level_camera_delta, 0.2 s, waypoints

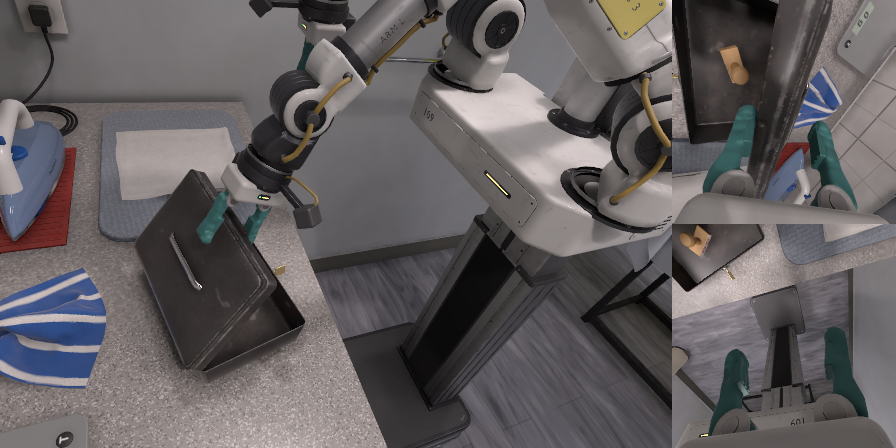R 12 258 597, 0 100 0, -36 0 93, 72. L -73 388 376, -38 89 -26, -74 -46 -50, 49. Camera 584, 12 67 73, 98 -18 0

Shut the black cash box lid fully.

R500500499500500500500 L520521519492500512499
